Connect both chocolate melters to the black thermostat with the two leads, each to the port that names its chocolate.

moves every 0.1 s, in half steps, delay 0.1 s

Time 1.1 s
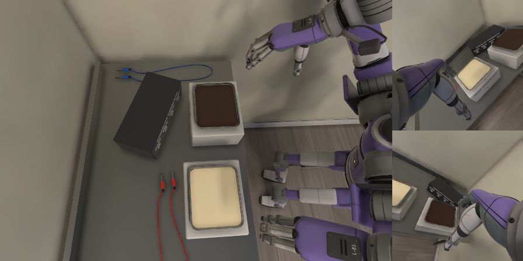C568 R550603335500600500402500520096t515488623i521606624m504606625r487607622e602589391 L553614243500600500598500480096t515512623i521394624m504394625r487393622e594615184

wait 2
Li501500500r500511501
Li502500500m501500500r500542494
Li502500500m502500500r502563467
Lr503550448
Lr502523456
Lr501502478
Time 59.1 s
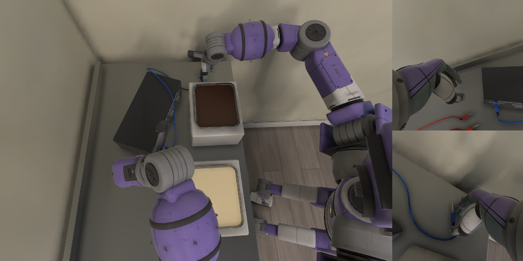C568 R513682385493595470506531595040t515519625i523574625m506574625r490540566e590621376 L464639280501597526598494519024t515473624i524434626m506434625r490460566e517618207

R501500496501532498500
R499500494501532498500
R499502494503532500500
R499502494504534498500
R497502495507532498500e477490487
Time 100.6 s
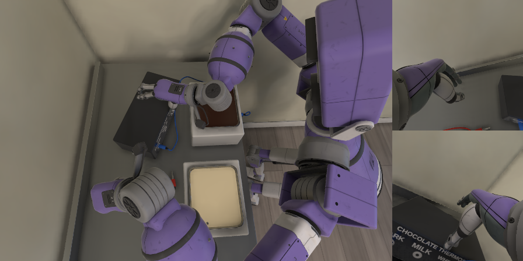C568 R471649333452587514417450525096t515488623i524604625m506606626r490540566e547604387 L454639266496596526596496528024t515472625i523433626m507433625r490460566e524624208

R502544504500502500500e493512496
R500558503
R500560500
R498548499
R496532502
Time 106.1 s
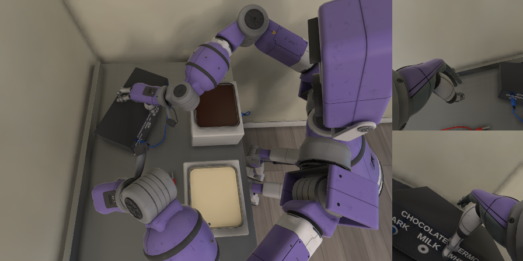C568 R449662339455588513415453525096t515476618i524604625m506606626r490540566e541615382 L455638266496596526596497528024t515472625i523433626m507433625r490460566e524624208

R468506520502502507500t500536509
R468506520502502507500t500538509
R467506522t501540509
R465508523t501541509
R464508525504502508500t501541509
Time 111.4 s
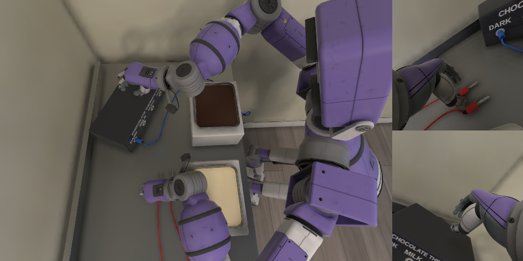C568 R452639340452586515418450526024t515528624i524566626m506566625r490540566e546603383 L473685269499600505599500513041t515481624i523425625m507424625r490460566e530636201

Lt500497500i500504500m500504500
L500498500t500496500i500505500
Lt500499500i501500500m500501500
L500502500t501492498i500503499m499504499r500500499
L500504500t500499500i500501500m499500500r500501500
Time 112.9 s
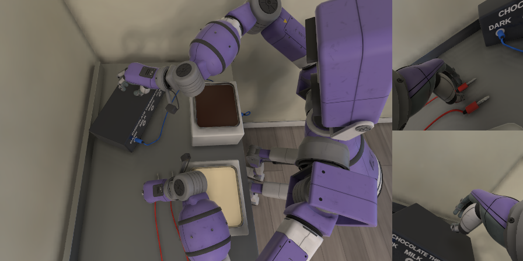C568 R452639340452586515418450526024t515528624i524566626m506566625r490540566e546603383 L473685269499600505599500514026t515474625i524432625m506433625r490460566e530636201

L500504500i500505500m500505500
L500504500t500494500i500505500m500506500
Lt500494500i500505500m500505500
Lt500494500i500505500m500505500
Lt500498499i500501500m500505500
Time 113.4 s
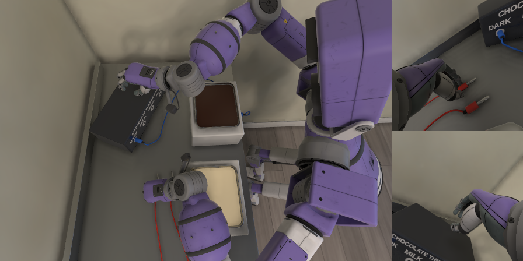C568 R452639340452586515418450526024t515528624i524566626m506566625r490540566e546603383 L473685269499600505599500513011t515466625i524440626m506441625r490460566e530636201

L498502499m500505500
Lm500506500
L500502500m500506499
Lm500506499
Lt500496499i500503499m500502499
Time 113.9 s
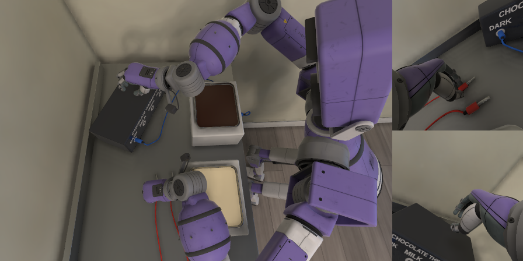C568 R452639340452586515418450526024t515528624i524566626m506566625r490540566e546603383 L473685269499600505599500513009t515468625i524439626m506447626r490460566e530636201

Lt501491498i499505499m500503498r500500498
Lt501488496i499506498m500504497r500500497
Lt501488497
Lm499504498r500500497
Lt500492498i499504499m499503499r500500497
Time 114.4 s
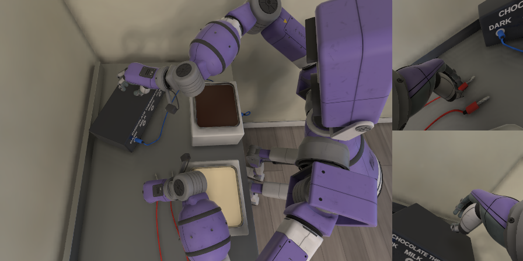C568 R452639340452586515418450526024t515528624i524566626m506566625r490540566e546603383 L473685269499600505599500513007t515466625i524440625m507447625r490460563e530636201

hold
Lt501491497m500504498r500500497
L499502502t501489497i499506498
L491498505r500499497
L481496510t501492498i500504499m499503499
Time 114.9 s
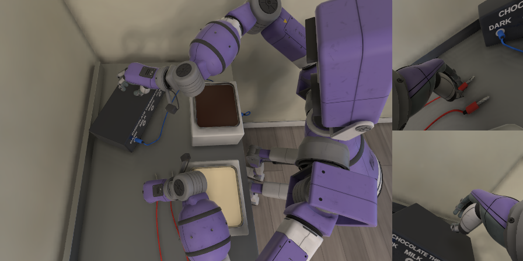C568 R452639340452586515418450526024t515528624i524566626m506566625r490540566e546603383 L473685269499600505599500514007t515466625i524440626m507447625r490460559e529636202

L474496513r500498499
L476498511r500499500
L484500500
L496502492
hold
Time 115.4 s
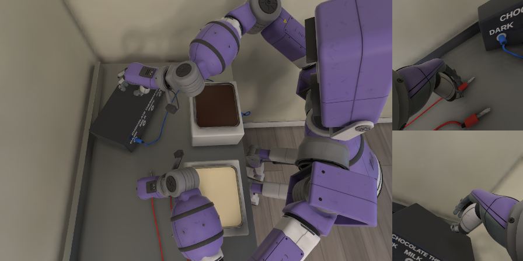C568 R452639340452586515418450526024t515528624i524566626m506566625r490540566e546603383 L468684271500600505599500513008t515466625i524440626m506447626r490458557e527637204

hold
hold
L498500499r500500501
Lt501495499i499502499m500500499r500501503
Lt500502499i499497499m500492499r500501505
Lt500506500i500494500m500488500r500502507
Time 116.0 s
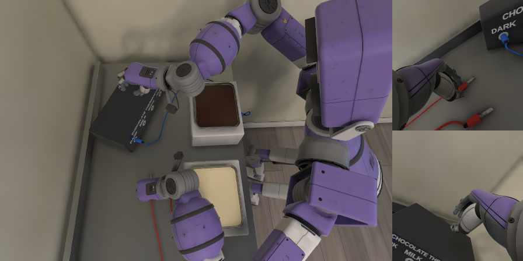C568 R452639340452586515418450526024t515528624i524566626m506566625r490540566e546603383 L468685270499600505599500513010t515467625i524439625m506445625r490459560e527637203

L500502500t500507500i500494500m500488500r500501505
Lt500505500i500496500m500493500r500501503
L501504498t500502500i500499500m500498500r500500501
hold
hold
hold
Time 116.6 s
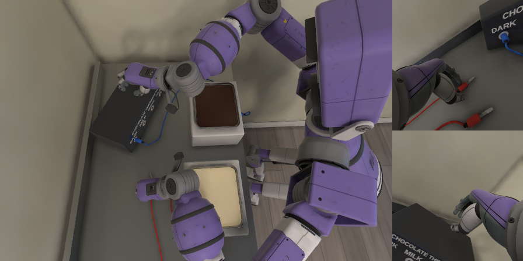C568 R452639340452586515418450526024t515528624i524566626m506566625r490540566e546603383 L468685270499600505599500513025t515473624i524434626m506434625r490460566e527637203

L499502502t500494500i500506500m500505500
L499502504
L501502506t500494500i500506500m500505500
L499502504t500495500i500506500m500505500
Lt501495500i500506500
Lt501499499i500501499m500505500
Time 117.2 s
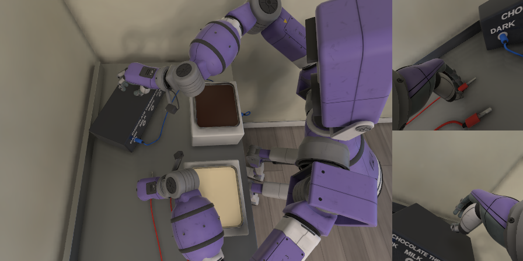C568 R452639340452586515418450526024t515528624i524566626m506566625r490540566e546603383 L468685271499600505599500514012t514468625i524441626m506441625r490460566e527637204

Lm500505500
Lm500505500
Lt501499500m500505500
Lt501499500i499500500m500505500
Lm500505500
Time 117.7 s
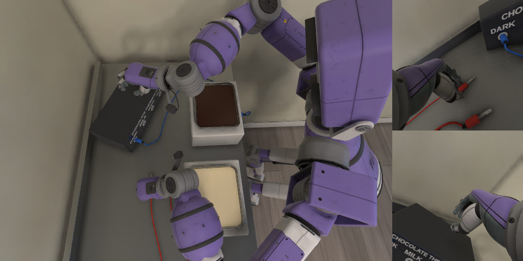C568 R452639340452586515418450526024t515528624i524566626m506566625r490540566e546603383 L467685271499600505599500514010t515469625i524440625m506448625r490460566e527637204

Lt500499500m500505500
Lt500495499i500502500m500501499
Lt500490498i500504499m500502498r500500498
Lt500488497i499505499m500503498r500500497
Lr500500497
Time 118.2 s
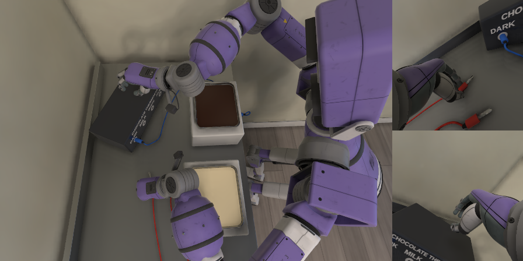C568 R452639340452586515418450526024t515528624i524566626m506566625r490540566e546603383 L468685271499600505599500514008t515468625i524441626m506450625r490460564e527637204

L500502500t501489497r500500497
Lt501491497i500504498m499502498
Lt500496499i500500499m500495500r500500501
Lt500502500i500496500m500488501r500500504
L500500500t500504500i500495500m500486500r500500504
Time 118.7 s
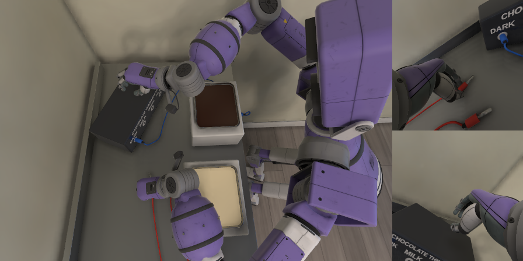C568 R452639340452586515418450526024t515528624i524566626m506566625r490540566e546603383 L468685271499600505599500514011t515467624i524438625m506445625r490460563e527637204

Lt500505500i500495500m500487500r500500503
Lt500505500i500497500m500491500
Li500499500m500497501
Lm500501501
Lt500499500
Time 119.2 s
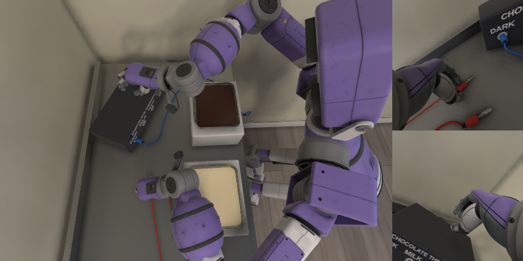C568 R452639340452586515418450526024t515528624i524566626m506566625r490540566e546603383 L468685271499600505599500514024t515473624i524434625m506433625r490460566e527637204

Lm500502500
L502502501500490500500
L503500505500476500500
L504500508500472500500m500501500
hold
L500502500
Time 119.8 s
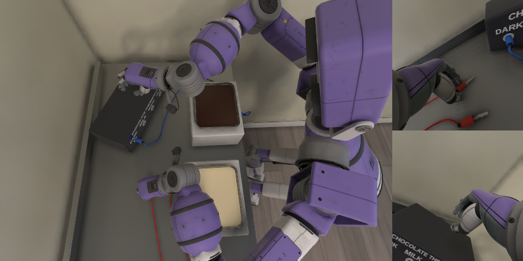C568 R452639340452586515418450526024t515528624i524566626m506566625r490540566e546603383 L468685272498600505596500527022t515472624i524434625m506435625r490460566e523638207

Lm500499500
hold
hold
Lt500498500i500503500m500502500
Lt500496500i500505500m500504500
L500502500t500496500i500505500
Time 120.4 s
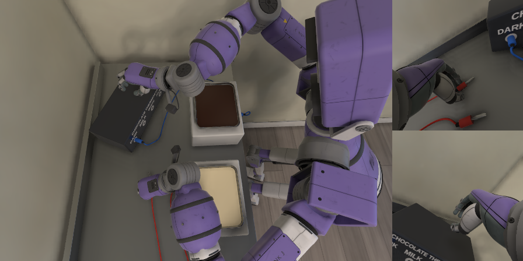C568 R452639340452586515418450526024t515528624i524566626m506566625r490540566e546603383 L468685272498600505596500528020t515471624i524436625m506436625r490460566e524638207

Lt500496500i500505500m500504500
Lt500496500i500505500m500504500
Lt500495500i500506500m500504501
Lt500499500i500501500m500504501
Lm500505500
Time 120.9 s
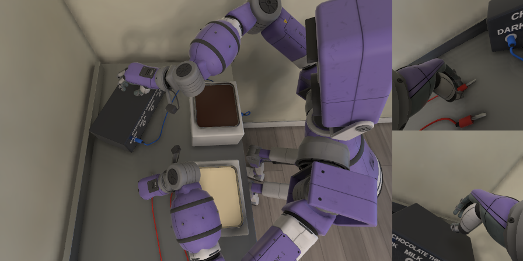C568 R452639340452586515418450526024t515528624i524566626m506566625r490540566e546603383 L468685272498600505596500528011t515468625i524441626m506442625r490460566e524638207

L500504500t500500499m500505500
Lt501497499i500503499m500501499
L502504501501500498500t501492498i499505499m500502499r500500499
Lt501488497i499506498m500503498r500500497
L500502500
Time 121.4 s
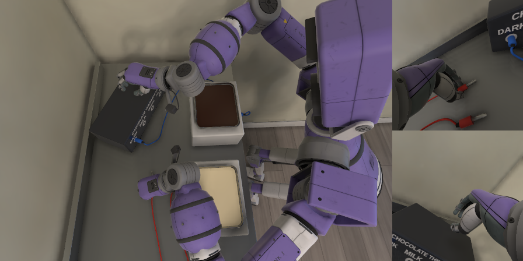C568 R452639340452586515418450526024t515528624i524566626m506566625r490540566e546603383 L468685272499600505596500528009t515468624i524443626m506445625r490460566e524638207

Lr500500497
Lr500500497
hold
Lr500500497
L500498500t501487496i499506498m499504498
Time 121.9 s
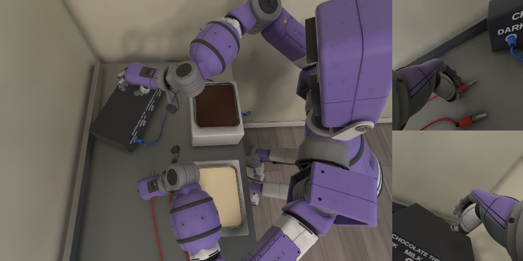C568 R452639340452586515418450526024t515528624i524566626m506566625r490540566e546603383 L468685272499600505596500528008t515467624i524443625m507446625r490460561e524638207

R500500503500498497500 L500480503t502481494i498509497m499507497r500499497
R502498507497494495500 L501458508501496498500t502477492i497511496m499509495
R504498511493490489500 L506438533503486490500r500499498
R506500515493488484500 L510432560506474479500m499510495r500499499
R508500519494484479500 L515432582510466475500i498512496r500499499
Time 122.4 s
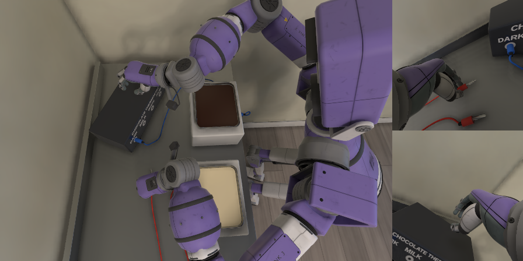C568 R453639341456589510414455523024t515528624i524566626m506566625r490540566e548603386 L469676276503600507594495534006t515465624i523442626m506446625r490459557e518635213

R508498522492482478500 L517438589513460472500r500499499e442458592
R508498522491480477500 L520440592516458471500e454436591
R509498520492480475500e506504515 L520440592517460473500e468426583
R509500520493480476500e507504514 L520444589520460475500e482426573
R509498518493480476500 L520444586522460477500e492426566
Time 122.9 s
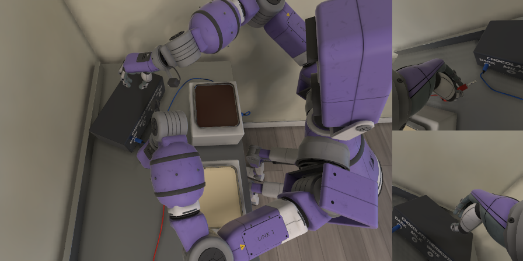C568 R455639346475597499404475510024t515528624i524566626m506566625r490540566e550604392 L475660299521595525573468560006t514465624i523443626m505446625r490458556e507620235

R509498520495480475500 L521442587525460476500e496434564
R509500520495482475500 L523442589525460479500
R507502516498484477500 L521446587527460483500
R505500512498484480500 L521448585528462484500
R504500511499488486500 L520458568523468488500
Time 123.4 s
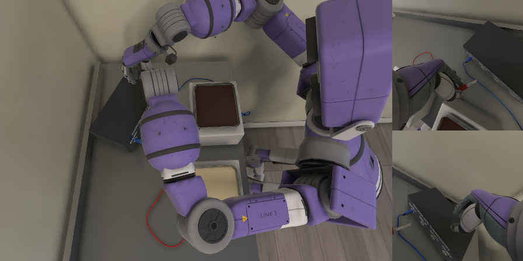C568 R458639350496600492400496495024t515528624i524566626m506566625r490540566e549606391 L480645323523582553540443571006t514465624i523443626m505446625r490458556e506610250

R504500508499492489500 L515470548518478491500
L507484526509488495500
L501494508504496498500
hold
hold
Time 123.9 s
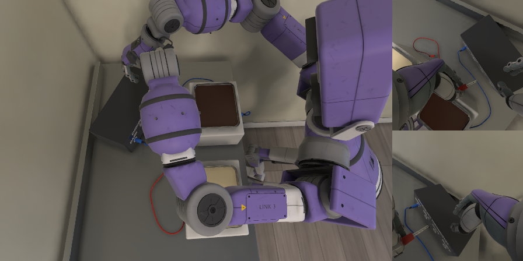C568 R459639352503600491401502490024t515528624i524566626m506566625r490540566e548607390 L482639333520574564527433570006t514465624i523443626m505446625r490458556e506609254

hold
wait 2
B499502500
B496509500
B492518500
B489525500
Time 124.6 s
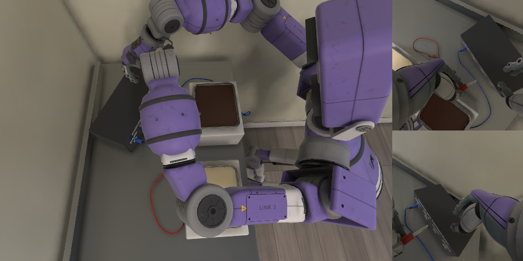C568 R459639350503600491400502490024t515528624i524566626m506566625r490540566e548607387 L482639331520575564527433570006t514465624i523443626m505446625r490458556e506609250

B488527500
B490525500
B493518500
B496509500
hold
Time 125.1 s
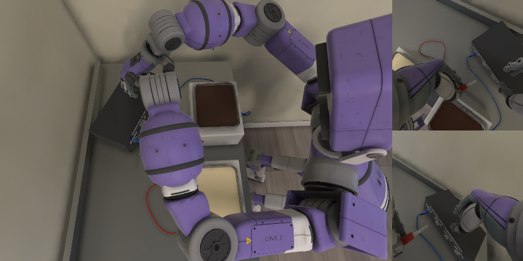C568 R460639337503600492400502490024t515528624i524566626m506566625r490540566e549607376 L483639318519574564527433569006t514465624i523443626m505446625r490458556e507609239

hold
hold
hold
hold
hold
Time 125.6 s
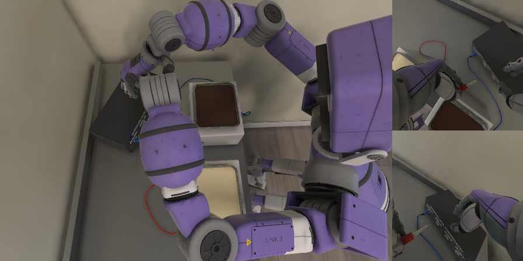C568 R460639337503600492400502490024t515528624i524566626m506566625r490540566e549607375 L483639318520574564527433569006t514465624i523443626m505446625r490458556e507609239

hold
R499504514 L502516507
R497510532 L504538514
R496518556 L508564525
R493524575 L512582533
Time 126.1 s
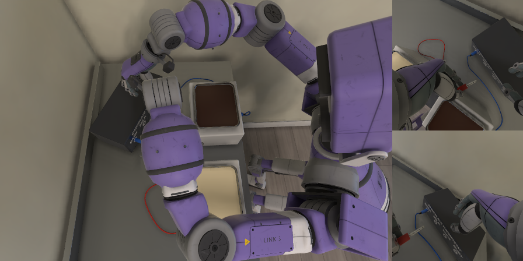C568 R460640341503600492400502490024t515528624i524566626m506566625r490540566e550607377 L484644319519574564527433569006t514465624i523443626m505446625r490458556e507610239

R493526585 L514590537
R492528586 L514596537e490540518
R492536582 L514596537e492538519
R494542570 L512590533
R496542543 L510572526
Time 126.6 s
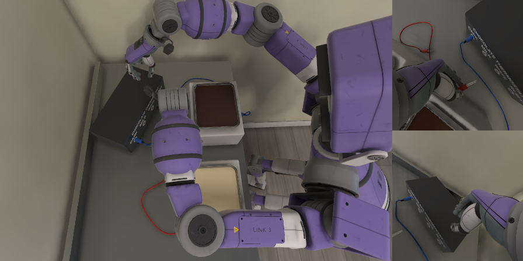C568 R458648361503600491400502490024t515528624i524566626m506566625r490540566e552614383 L487668328520574564527433569006t514465624i523443626m505446625r490458556e504620243

R498536519 L508552519
R500522503 L504526511
hold
hold
hold
hold
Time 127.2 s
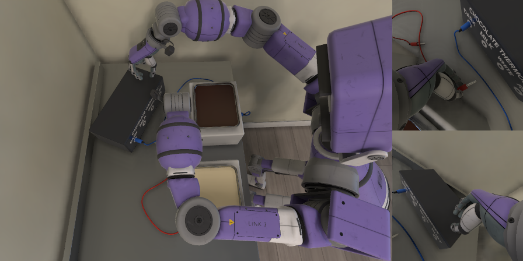C568 R458654365503600491400502490024t515528624i524566626m506566625r490540566e553618386 L489677332520574564527433569006t514465624i523443626m505446625r490458556e504626247

hold
R498498499
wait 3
R502512504500498500500t500502500i500497500m500499500 L480504509501496498500
R503524505t500509498i500494499m500496499r500500498e502504507 L458506520500494497500
R501528506t500503499i500497499m500498499r500500499 L447506524500494497500
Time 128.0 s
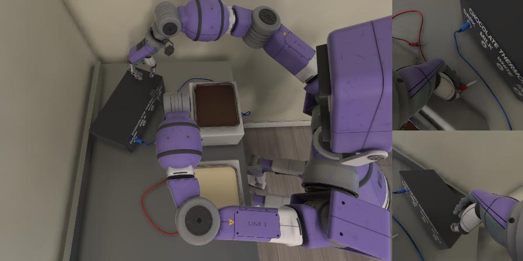C568 R458655366503600492401502490022t515529624i524565626m506566625r490540566e553619386 L486677333519574565525433569006t514465624i523443626m505446625r490458556e504627250

R500520503t500499500i500501500m500499500 L449500521
R500516500i500502500r500500501 L456498516
R500514500 L466498513
R500514500 L476500511
R500512500 L480500509
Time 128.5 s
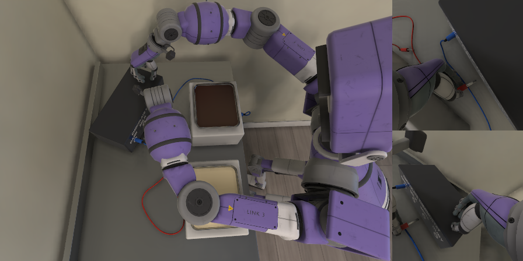C568 R458660366503600491401502489019t515530624i524564625m506564625r490540566e553620387 L475677338519574565524433570006t514465624i523443626m505446625r490458556e504628258

R502512501501500498500 L482500506
R502512501 L482500506
Rm500501502
L495502503
L499502502
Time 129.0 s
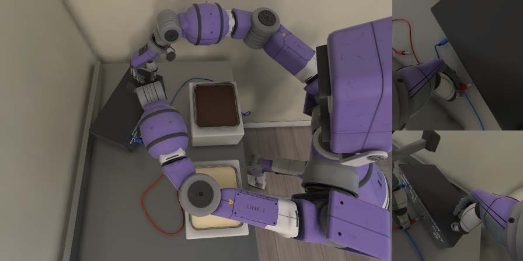C568 R458660366502600492401501489019t515530624i524564625m506563624r490540566e553620387 L471677339518574565524433570006t514465624i523443626m505445625r490458556e505628260

hold
Rm500502502
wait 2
Rm500502502 L497502503
Rm500502503
Rm500503503
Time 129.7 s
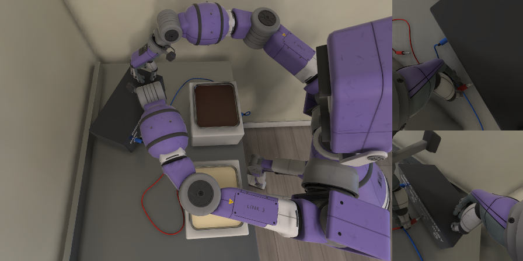C568 R458660366502600492401501489019t515530624i524564625m506563625r490540566e553620387 L471677339518574565524433570006t514465624i523443626m505445625r490458556e505628261

L500500500
hold
R502520501 L496500502t504475490i498514494m500512494r500499500
R502528501 L492500504499502502500t504474489
R502532501 L485500509
R503532503m500505503 L478500511m499512494e506492521
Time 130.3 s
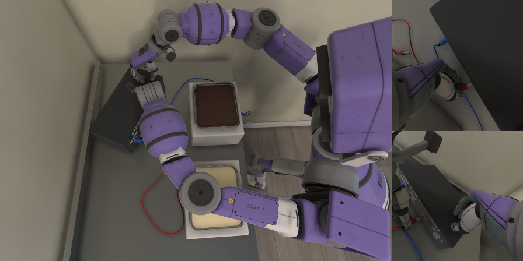C568 R457660366501600492401500489018t515529624i524564625m506562624r490540566e553621387 L470677339518574564525433570006t514465624i525443626m506446625r490457556e505628262

L470502512
Rt500504500i500499500m500500501 L466502513
Rt501510498i499495499m500496500r500500497 L463500514
Rt502516495i499492498m500492498 L459500515502498501500
Rr500500497 L467502515
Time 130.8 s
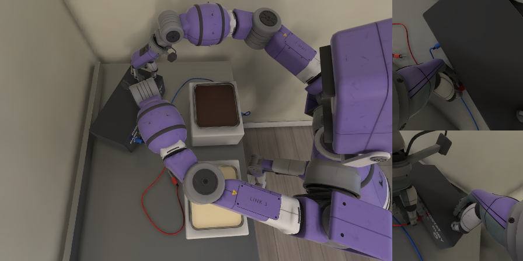C568 R458660366500600492401500489014t515533624i523561625m506564624r490540564e553621387 L465677341519575564524433570006t513465624i525443626m506446625r490457556e507628270

Rt500506498i500498499m500494499r500500497
R502522501t498486504i501508502m500502503r500500503 L481502508
R500512503i501509503m500505504 L492502504
R500508503i502509503m500505504 L496502502
Rt500494502i501508502m500505504 L496502502
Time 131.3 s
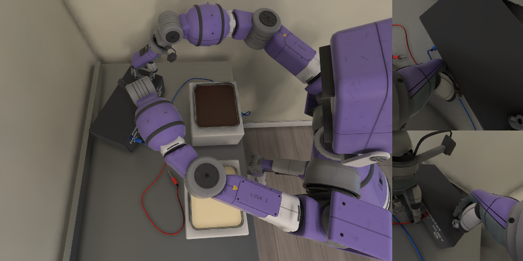C568 R458660366502600492401501489014t515533623i523561625m506561624r490540566e553621387 L465677341519574564524433571006t512465624i525443626m506446625r490457556e507628269

Ri501507501m500506503
hold
Rt500501500m500507503
R496502502500500500500 L497502500500500500500
Ri501501500m500508503
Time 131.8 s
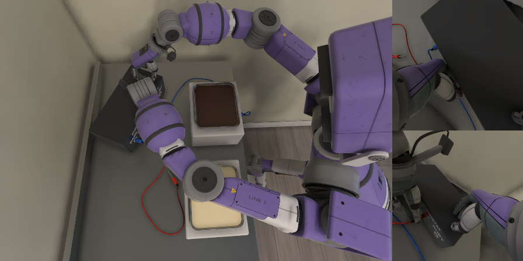C568 R458660366502600492401501489020t515530625i524568626m506562625r490540566e553621387 L466677341519574564524433570006t513465624i525443626m506446625r490457556e506628268

Ri500498500
Ri499496500
hold
R499502502 L499502502
hold
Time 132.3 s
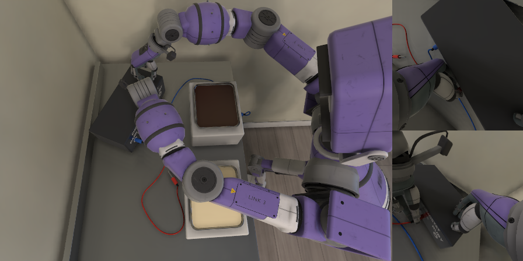C568 R458659366502600492401501489020t515530625i523564626m506566626r490540566e553620387 L466677341519574564524433570006t513465624i525443626m506446625r490457556e506628268

hold
R498502499
Rt500498500i500501500
Rt500497500i500502500m501505501 Lt504480493i497509497m500507496r500501501
Rm501505500 Lt503494498i499499499m500497499r500502506
Lt502506500i499492500m500489500r500501507
Lt502508500i499491499m500488500r500501505
Rm500501500 L498502499t502508501i499492500m500490501r500501505
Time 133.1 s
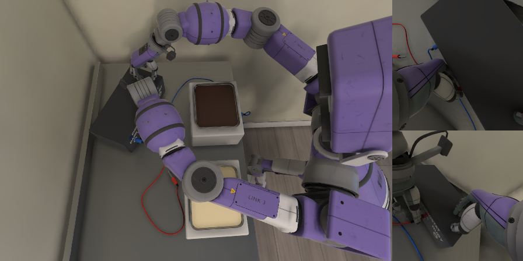C568 R458659366502600492401501489026t515527625i523566626m507569626r490540566e553620387 L465677341519574564524433570018t515470624i524437625m506436625r490458563e506628268

Lt500504500i500497500m500497500
Ri500500499m499500500 Lt500501500
L498498499m500501500
R500496500 L499480492
R503488500m500499500 L500458484499502502500
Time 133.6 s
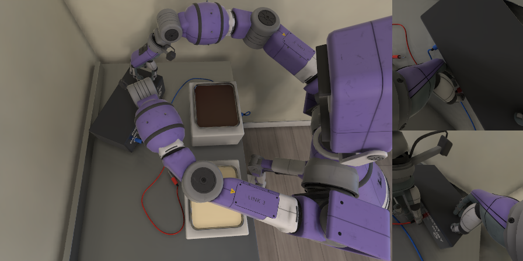C568 R458659366502600492401501489025t515527625i523566625m506569626r490540566e553620387 L465676341519574564524433570025t515473624i524434625m506433625r490459566e506627267

R504476495500502500500m500498500 L503428474496506502500
R504466493498506499500 L505410465492514504500
R503462487496514499500 L507420447485528506500
R504464480494524498500m500499500 L508448427478540511500
R505472475494528498500 L511484414475548515500e495470434
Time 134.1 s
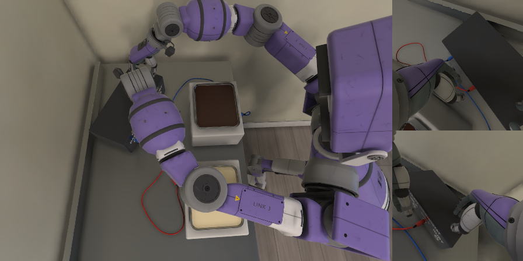C568 R459652363502599489400502499024t515527625i523566625m506567626r490540566e554616386 L467659329526581552540442571025t515473624i524434625m506434625r490459566e506618260

R503474474493528499500 L513506412475550518500
R505476475491530498500 L514518411475552521500
R506476474491530498500 L515522412478552523500
R506478474493528499500e500474490 L515524412483550524500
R504478473492528501500e503472490 L517524410484550526500
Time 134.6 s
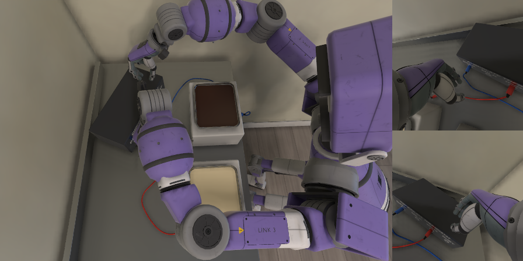C568 R460646357500599483402504522024t515527625i523566625m506566626r490540566e554612385 L470662307526593525575464556025t515473624i524434625m506434625r490459566e505615243

R504478473492528501500 L518522411486550527500
R505480475492528501500 L518524411487550528500
R505480478493526502500 L518524411490550528500
R505484481494522501500 L517528413494548526500e549524383
R504486485497516500500 L515532432498538522500e548522407
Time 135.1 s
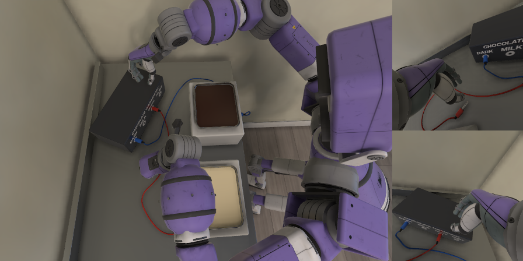C568 R461640350493597476411505546024t515527625i523566625m506566626r490540566e554605382 L474669281506600506599494515025t515473624i524434625m506434625r490459566e514619208

R503490490497512500500 L510536456499524514500e534522440
L505528481499512507500e517518470
hold
hold
R498500499
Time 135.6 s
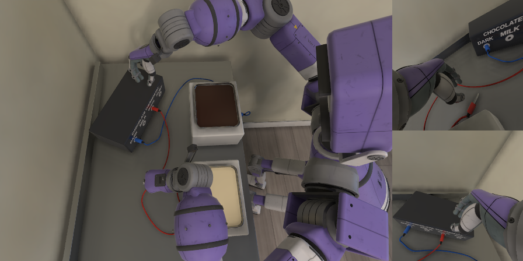C568 R461639349492597476414506550024t515527625i523566625m506566626r490540566e554604381 L475675276499600505600501504025t515473624i524434625m506434625r490459566e519623200

hold
hold
hold
Lt498514500i497505500m498505501
Lt496523500
Lt496519501i498505500m498505500
